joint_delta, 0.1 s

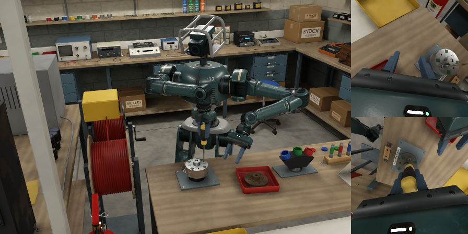R joints 103 -7 -89 65 -77 94 97, 453 110 244, 0 1 -100, 41 91 1, 29. L joints 90 74 -101 125 -128 45 46, 492 248 154, 67 -25 -70, -35 -94 0, 52. Torso joints 459. Base. Camera 1789 441 962, -86 -30 -42, -32 95 -3

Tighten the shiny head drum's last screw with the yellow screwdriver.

R510496481495517489801471 L500500500499501500499500 B500500500
